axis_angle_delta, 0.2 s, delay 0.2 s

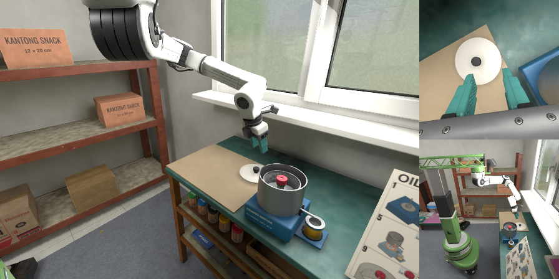R 743 -115 188, 35 -9 -93, -36 -93 -4, 43. Base. Camera 91 -445 562, 66 61 -43, 67 -74 -2

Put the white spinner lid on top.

position: 2.7 3.4 -6.3; rotation: -0.32 -0.45 0.83 12.2
